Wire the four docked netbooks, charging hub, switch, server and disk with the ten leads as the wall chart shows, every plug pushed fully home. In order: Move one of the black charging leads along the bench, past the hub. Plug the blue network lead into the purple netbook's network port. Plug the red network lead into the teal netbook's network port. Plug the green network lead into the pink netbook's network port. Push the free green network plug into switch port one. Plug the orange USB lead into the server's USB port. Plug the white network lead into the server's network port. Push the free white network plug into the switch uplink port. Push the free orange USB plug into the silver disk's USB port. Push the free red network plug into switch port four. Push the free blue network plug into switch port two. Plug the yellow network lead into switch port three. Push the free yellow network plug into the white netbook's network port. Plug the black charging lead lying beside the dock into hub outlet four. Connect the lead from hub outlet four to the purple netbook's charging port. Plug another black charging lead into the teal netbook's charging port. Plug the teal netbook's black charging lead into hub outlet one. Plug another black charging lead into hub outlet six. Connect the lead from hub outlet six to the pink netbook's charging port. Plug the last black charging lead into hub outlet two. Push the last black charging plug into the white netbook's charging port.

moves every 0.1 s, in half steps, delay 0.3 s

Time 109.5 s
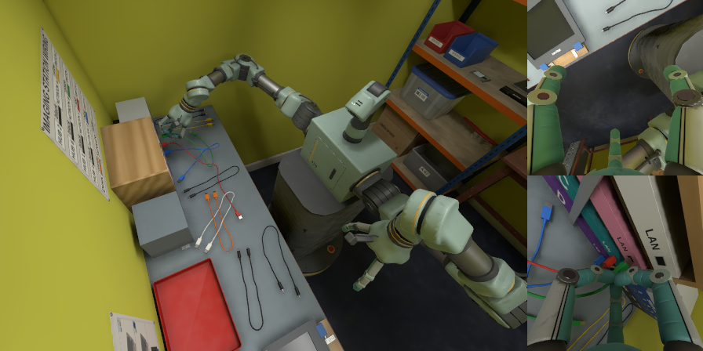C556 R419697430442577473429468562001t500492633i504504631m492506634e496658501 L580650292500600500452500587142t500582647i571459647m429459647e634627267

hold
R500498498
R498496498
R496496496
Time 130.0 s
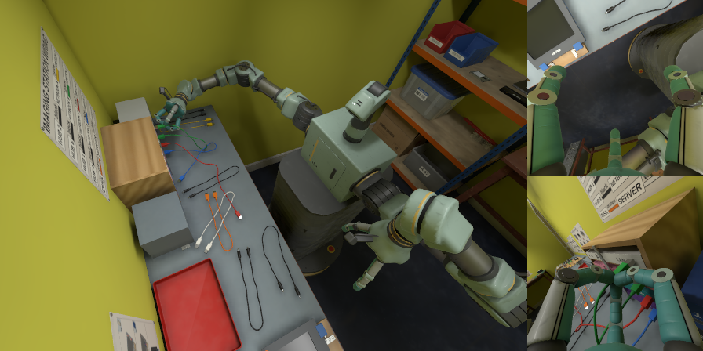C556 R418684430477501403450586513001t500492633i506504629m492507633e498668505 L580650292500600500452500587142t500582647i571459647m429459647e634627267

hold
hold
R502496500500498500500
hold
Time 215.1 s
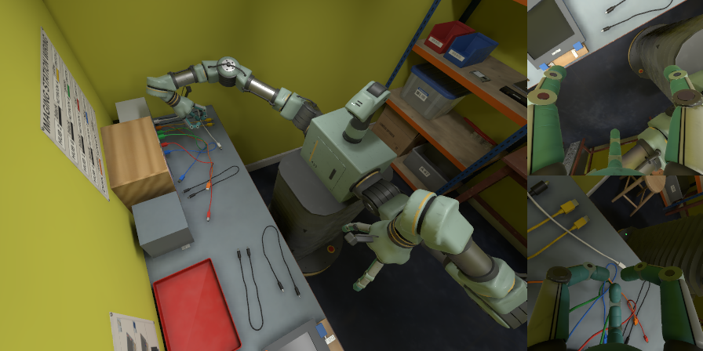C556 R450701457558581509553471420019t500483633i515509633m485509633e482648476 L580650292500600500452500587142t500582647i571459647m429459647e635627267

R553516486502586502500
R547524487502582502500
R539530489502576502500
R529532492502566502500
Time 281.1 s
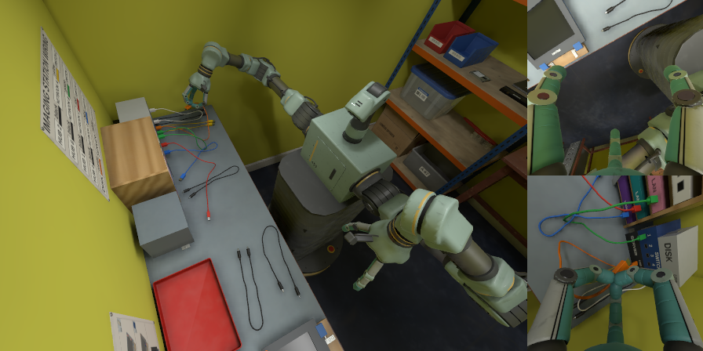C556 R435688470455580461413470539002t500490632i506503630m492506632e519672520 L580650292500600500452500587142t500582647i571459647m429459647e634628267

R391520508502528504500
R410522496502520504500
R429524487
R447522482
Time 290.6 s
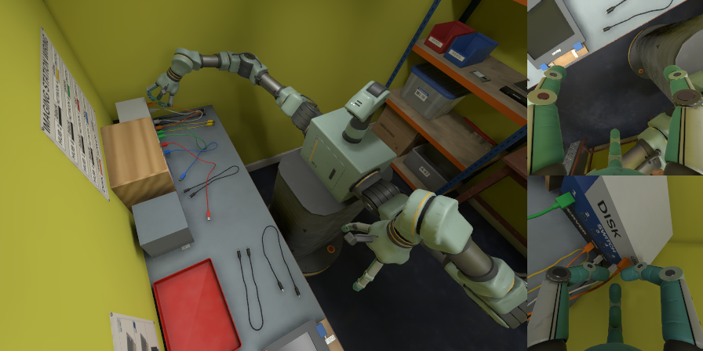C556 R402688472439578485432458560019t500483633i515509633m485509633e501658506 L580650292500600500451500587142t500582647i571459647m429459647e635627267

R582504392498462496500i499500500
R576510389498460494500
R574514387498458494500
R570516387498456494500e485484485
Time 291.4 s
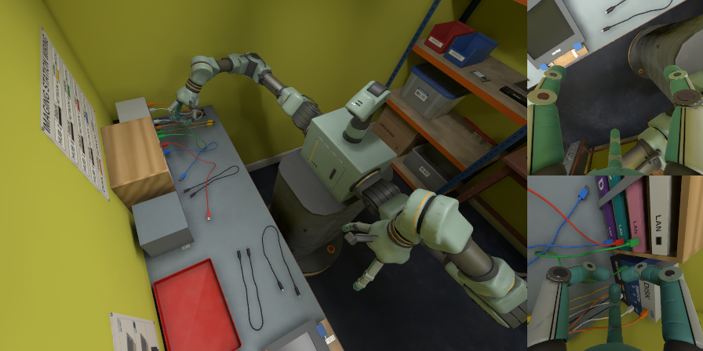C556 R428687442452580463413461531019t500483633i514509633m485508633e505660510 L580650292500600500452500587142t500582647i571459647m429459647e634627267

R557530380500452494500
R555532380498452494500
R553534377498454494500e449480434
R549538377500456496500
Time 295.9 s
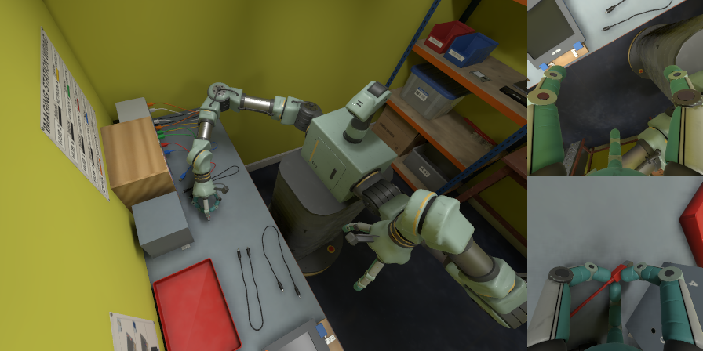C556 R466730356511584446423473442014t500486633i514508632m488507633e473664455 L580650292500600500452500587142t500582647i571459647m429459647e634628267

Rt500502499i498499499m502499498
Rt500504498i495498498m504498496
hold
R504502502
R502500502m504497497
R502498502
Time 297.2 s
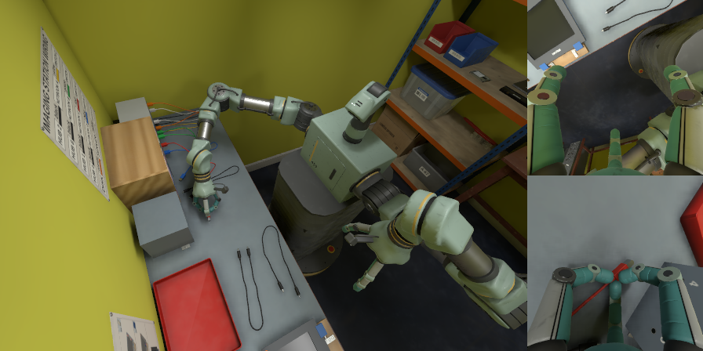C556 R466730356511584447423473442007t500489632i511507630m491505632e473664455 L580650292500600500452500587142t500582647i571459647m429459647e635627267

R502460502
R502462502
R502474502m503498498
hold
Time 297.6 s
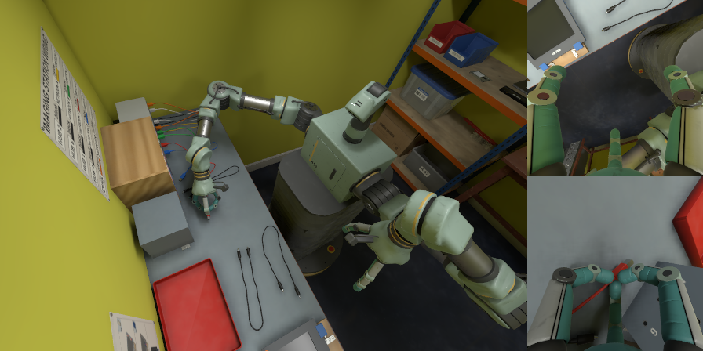C556 R466725356511584447423473442007t500489632i512506630m491505632e474661455 L580650292500600500452500587142t500582647i571459647m429459647e635627267

Rt500502499i499500500
hold
hold
R500470504502506494500t500504498i496498498m506496496
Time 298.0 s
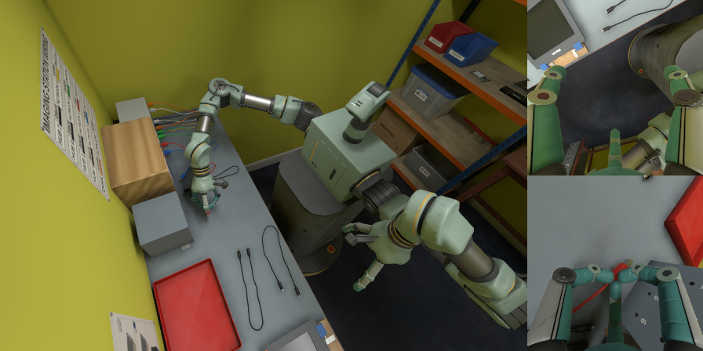C556 R466721356511584447423473442007t500489632i512506631m492505632e474659456 L580650292500600500452500587142t500582647i571459647m429459647e635627267

R497442510505514486500t500506497i494496496m509494494
R490420525510524477500t500507496i494496496m509494493e509456511
R481418545512532469500i495497497e511458519
R471428562511538463500t500507496m509493493e512468531
R467440574509540459500i497499499
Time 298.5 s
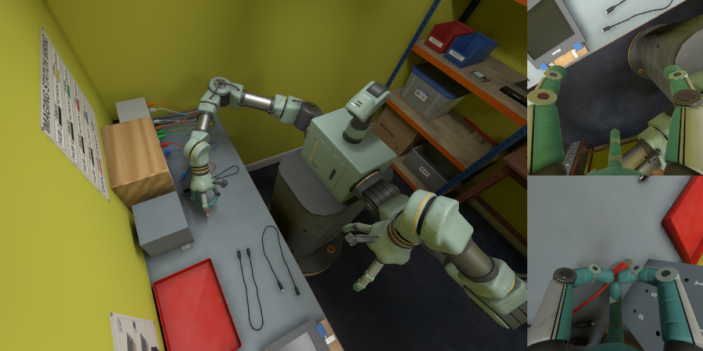C556 R466717356512584448421476444005t500489632i510505630m492506633e474657456 L580650292500600500452500587142t500582647i571459647m429459647e635628267

R464452580507542456500
R464460580503542456500
R464466580499542456500
R466470578497542456500
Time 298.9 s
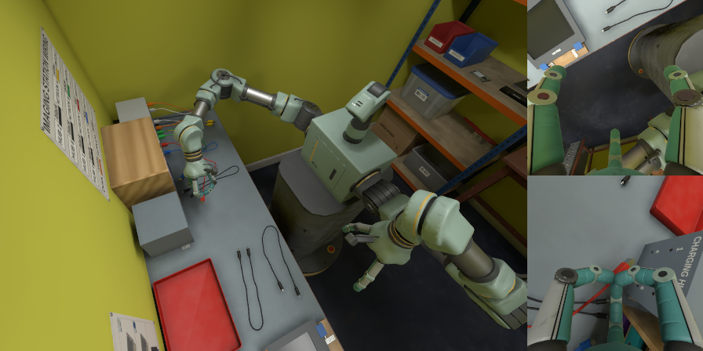C556 R462706365518585450408496460002t500491633i507504628m493506633e476651461 L580650292500600500452500587142t500582647i571459647m429459647e635627267

R466472576493542457500
R469472574491542457500
R469474574487542459500
R469474574485542459500
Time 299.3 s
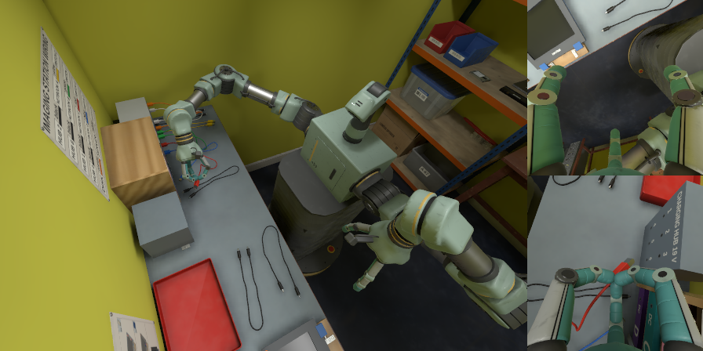C556 R457700376525580446403517480002t500491633i507504629m493506633e479653470 L580650292500600500452500587142t500582647i571459647m429459647e635628267

R471474574481544461500t500507495i496498498m510492492
R471474574477544462500e529526564
R471474574474542466500
R471474574470542468500
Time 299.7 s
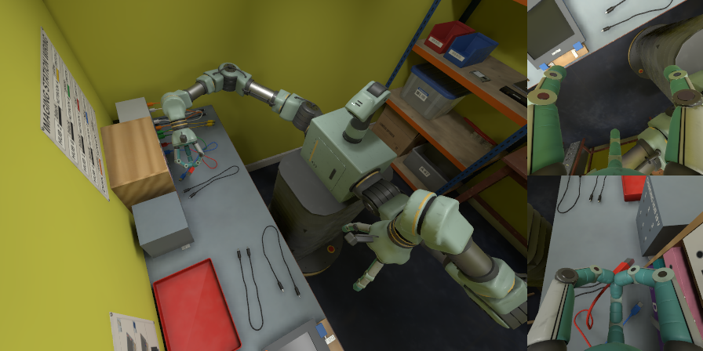C556 R451696388529570435408539501002t500491633i507504629m493506633e482657480 L580650292500600500452500587142t500582647i571459647m429459647e635628267

R471474574468542470500
R470472576466544471500
R470472578466542473500
R470472580464542477500
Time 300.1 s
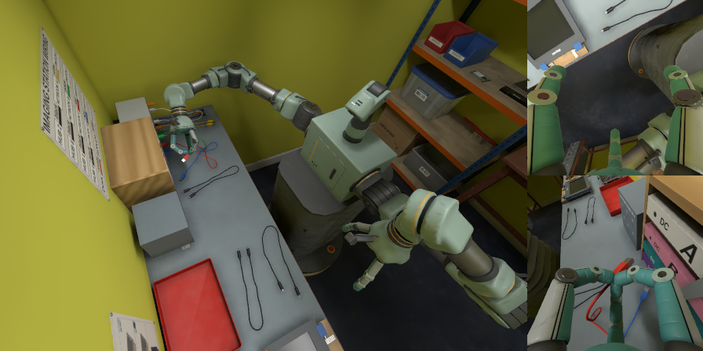C556 R445691401523553418423561517002t500491633i507503629m493506634e488661491 L580650292500600500452500587142t500582647i571459647m429459647e634627267

R468472582461542481500
R466470582461542485500
R464472580463540487500
R460476575465536491500
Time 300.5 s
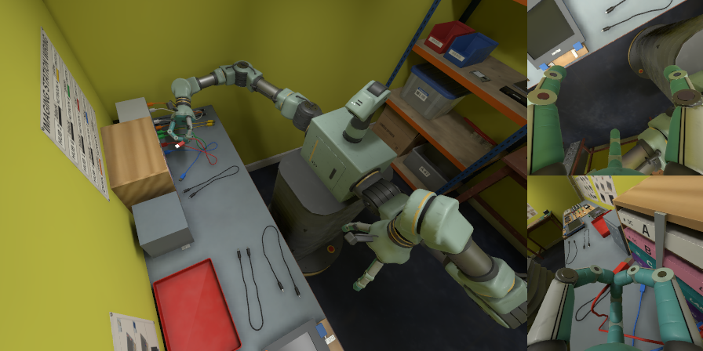C556 R440686413509533406438576521002t500491633i507503629m493506634e496667502 L580650292500600500452500587142t500582647i571459647m429459647e634627267

R457486563470530494500
R456496549476524496500
R456506527484516499500
R457514511490510499500
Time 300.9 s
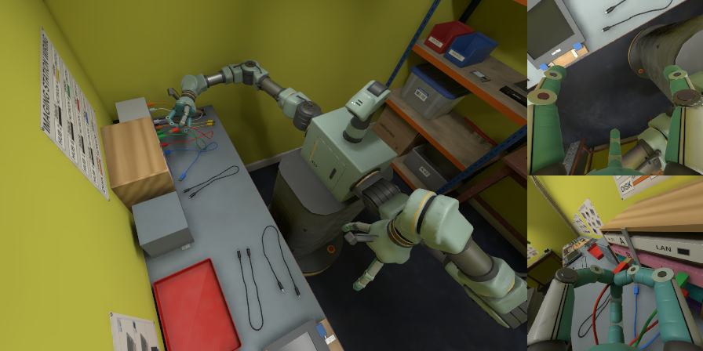C556 R433682426489512401449584516002t500491633i507503629m493506634e505670511 L580650292500600500452500587142t500582647i571459647m429459647e634627267

R464518495
R471520492
R483512491
R492506495
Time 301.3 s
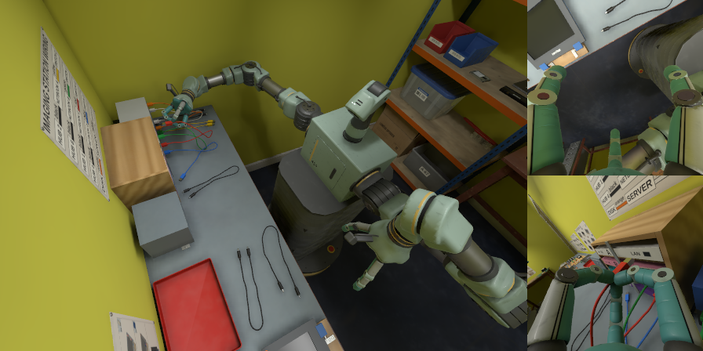C556 R426682432478502402451586513002t500491633i507503629m493506634e505671511 L580650292500600500452500587142t500582647i571459647m429459647e634627267

hold
hold
hold
hold
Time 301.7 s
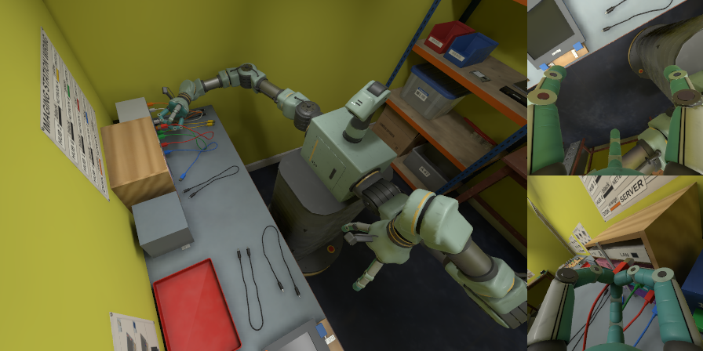C556 R421685431477501403452587512002t500491633i507503629m493506634e501673508 L580650292500600500452500587142t500582647i571459647m429459647e634627267

hold
hold
R504494498
hold
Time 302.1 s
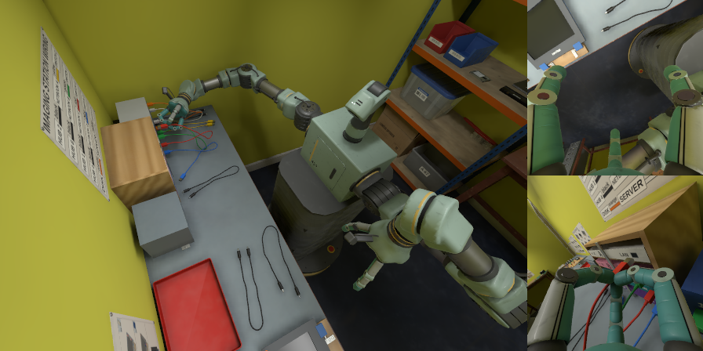C556 R421685431477501403452587512002t500491633i507503629m493506634e501673507 L580650292500600500452500587142t500582647i571459647m429459647e634627267

hold
hold
hold
hold
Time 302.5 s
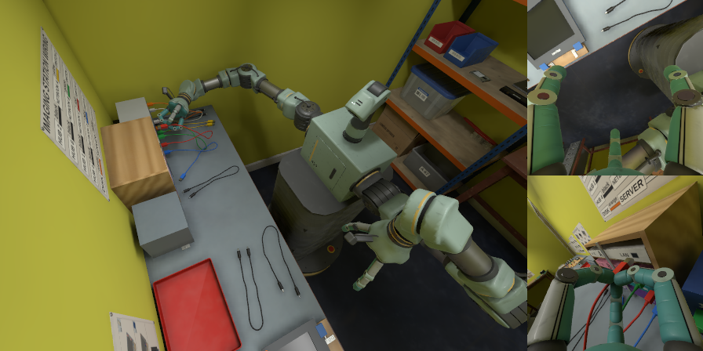C556 R421685431477501403452587512002t500491633i507503629m493506634e501672508 L580650292500600500452500587142t500582647i571459647m429459647e634627267

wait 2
R500496498
R496496498504500498500
R492494497506498498500
R490494497506498498500
R492494495506498498500
R494498494
R498498494502500500500
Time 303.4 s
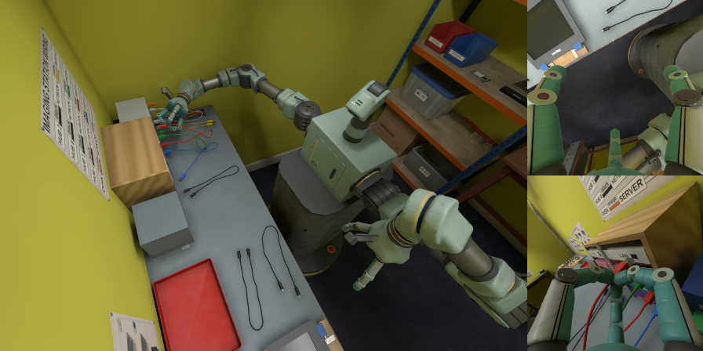C556 R420685430477503403452587513002t500491633i507503629m493506634e501672507 L580650292500600500452500587142t500582647i571459647m429459647e634627267

R500500494
R500500496
R500500494
R500498496
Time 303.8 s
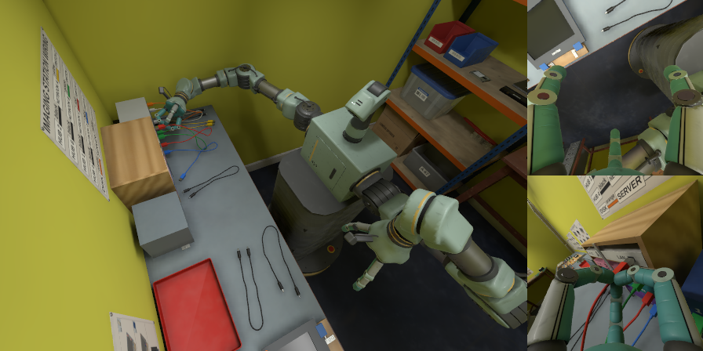C556 R419685430478505403453587515002t500491633i507503629m493506634e499672505 L580650292500600500452500587142t500582647i571459647m429459647e634627267

R498494498
R496494500e490494493
R496492498e490490493
R496494498e491494489
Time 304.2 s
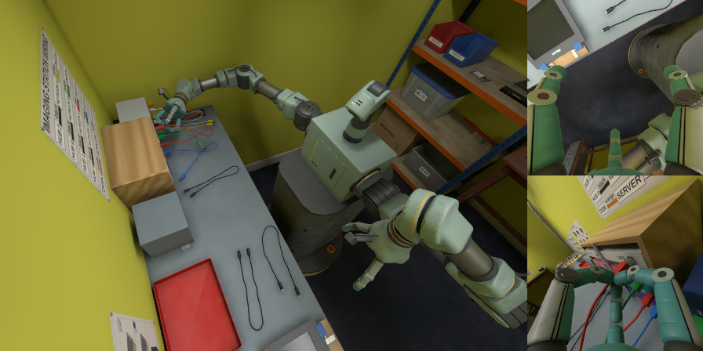C556 R418685429478505403453587515002t500491633i507503629m493506634e499672505 L580650292500600500452500587142t500582647i571459647m429459647e634627267

R494494496t500508494i495498497m511491490
Rt500509494i494497496m513491489
Rt500510493i493496495m514490488
hold
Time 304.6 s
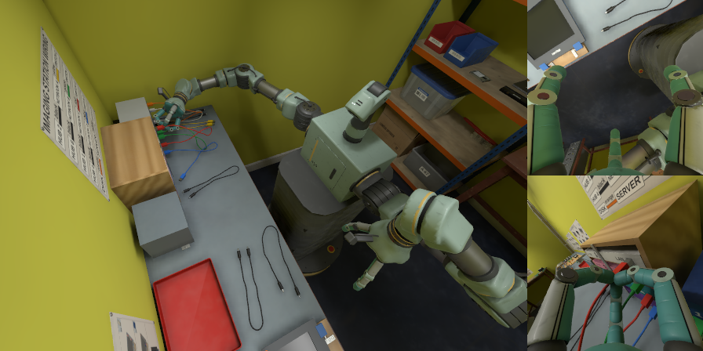C556 R418685429478505403453587515002t500491633i506503629m493506634e498671504 L580650292500600500452500587142t500582647i571459647m429459647e634628267

hold
hold
hold
hold
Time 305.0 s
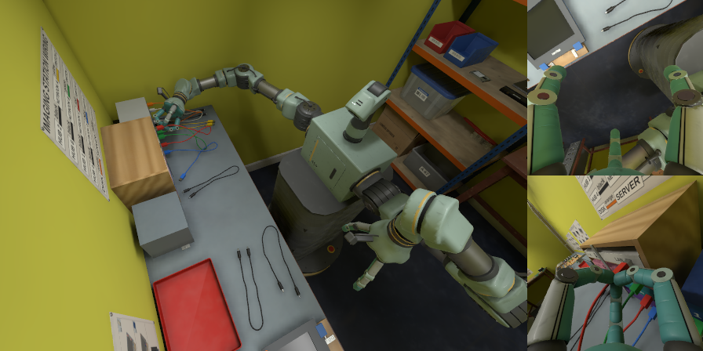C556 R417685429478505403453587515001t500491633i506503629m493506634e498671504 L580650292500600500452500587142t500582647i571459647m429459647e634627267

R500494498514500507500t500509494i495497497m513491490
R500494498527500514500t500508495i497499498m510492492
R502492496537500519500t500506496i498499499m509493493
R502492496541500521500t500505497i499500500m508494494
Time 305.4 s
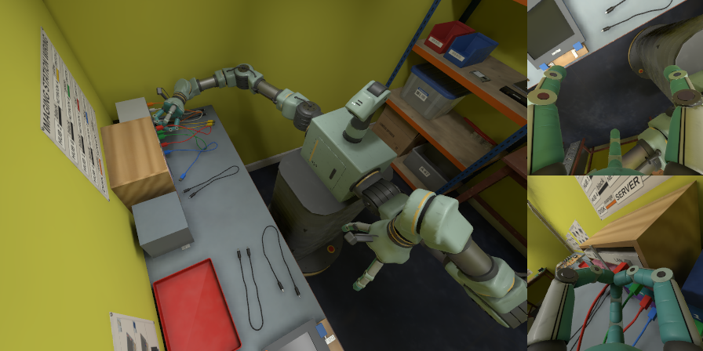C556 R417685429478505403453587516001t500491633i506503629m493506634e497671504 L580650292500600500452500587142t500582647i571459647m429459647e634627267

R502492496543500521500i500500501m507494495
R502492496545500521500t500504497i501501501m506495495
R502492496545500521500m506495495
R502494496545500521500t500504498i502501502
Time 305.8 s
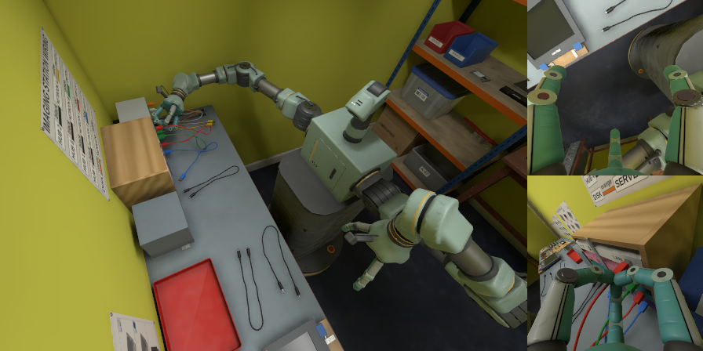C556 R417685429477522405445577531002t500491633i506504629m492506634e498668504 L580650292500600500452500587142t500582647i571459647m429459647e634627267

R502494496545500521500m506495496
R502494496543500521500
R502494496543500521500m506496495
R502494494545500521500
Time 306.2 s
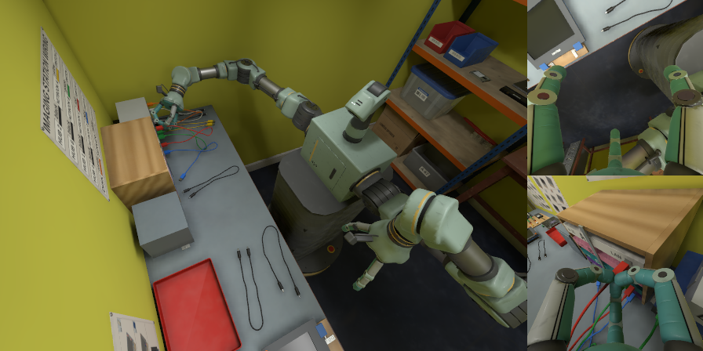C556 R417685429473541413437561548002t500491634i506505629m492506635e499665505 L580650292500600500452500587142t500582647i571459647m429459647e634627267

R502494494545500521500m506496495e495470490
R502494494545500521500
R502494494545500521500
R502496496545500521500
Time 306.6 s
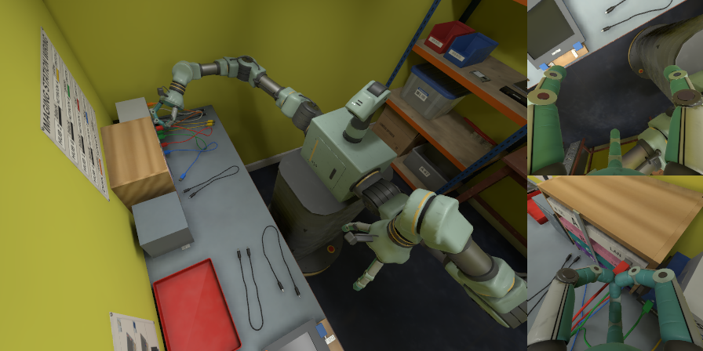C556 R417685429468558425431540560003t500490634i506505629m491505636e499661504 L580650292500600500452500587142t500582647i571459647m429459647e634627267

R502496496545500521500
R502496496545500521500
R502496496545500521500e489468479
R502498496543500521500
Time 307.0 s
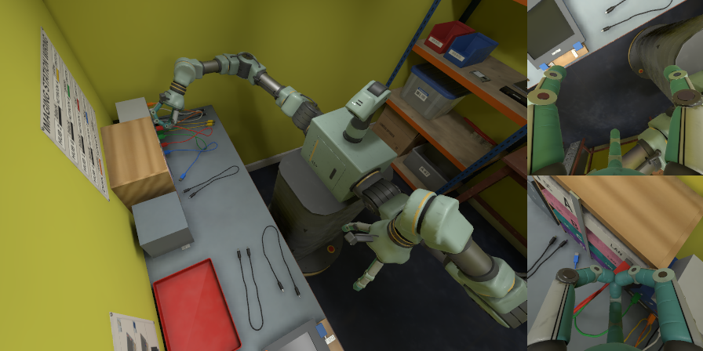C556 R417685429460570441428516567003t500491634i507505630m492506635e498657503 L580650292500600500452500587142t500582647i571459647m429459647e634627267

R500498496543500521500
R500498496545500521500
R500496496545500521500e488460471
R502496496543500521500
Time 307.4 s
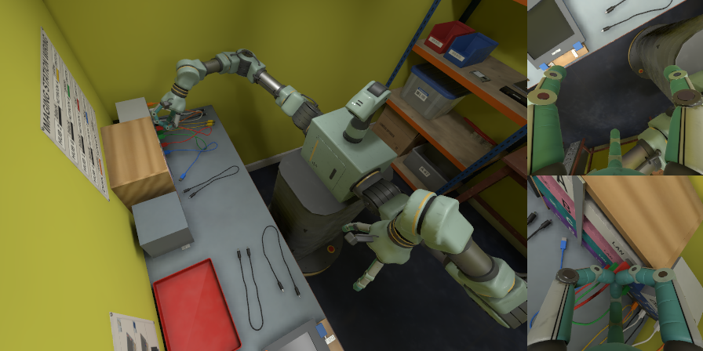C556 R417685429452577458427492568003t500491633i508505631m492506635e497652500 L580650292500600500452500587142t500582647i571459647m429459647e634627267

R500496498531500516500
hold
R500496500
hold
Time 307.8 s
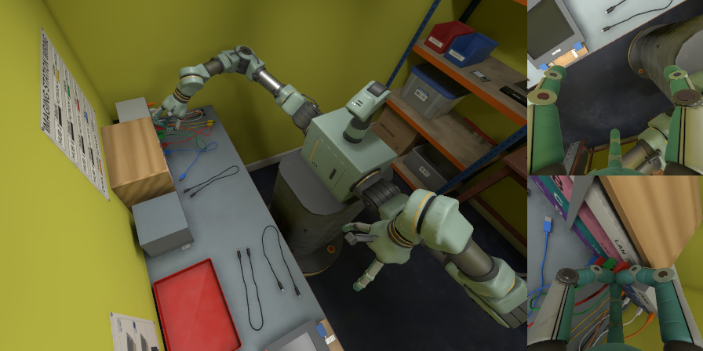C556 R417685429443579477430468563003t500491634i508505631m492506635e495647497 L580650292500600500452500587142t500582647i571459647m429459647e634627267

hold
Rt500504497i499499499m506495495
Rt500507495i496497497m510493492
R504496500t500510493i492495494m514491488
R506496502t500511492i492495493m515490487
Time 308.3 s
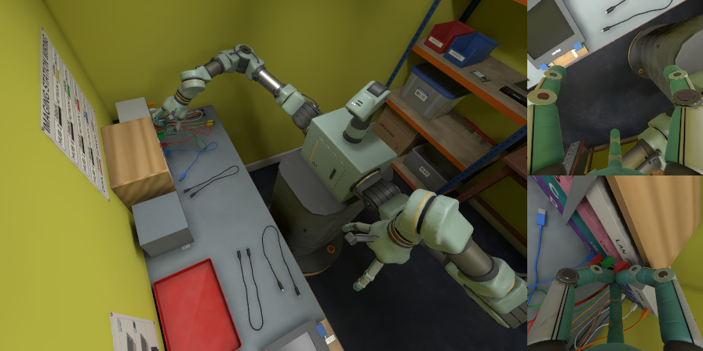C556 R417685429441579481430463562003t500491634i508505631m492506635e495645495 L580650292500600500452500587142t500582647i571459647m429459647e634627267

R510496505i492496494
R516498507t500508495i495498497m511491491
R521496510t500505497i498499499m508493494
R525496510t500506496i497498498m509492493
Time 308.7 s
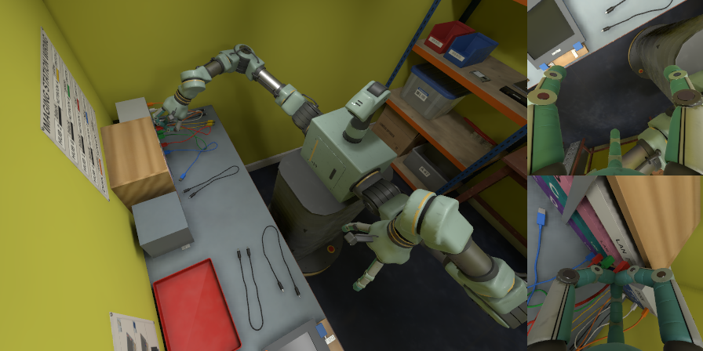C556 R417685429441579481431463562000t500492633i506503630m493507634e495645496 L580650292500600500452500587142t500582647i571459647m429459647e634627267

R523496510i498499498m508492493
R520498507
Ri496498497m509492492
Ri497499498m508492493
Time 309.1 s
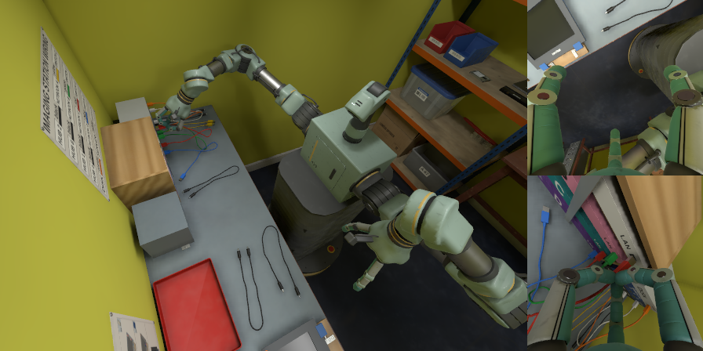C556 R420685430441578481431463562001t500492633i507504630m494507634e496646498 L580650292500600500452500587142t500582647i571459647m429459647e634627267

hold
hold
hold
hold
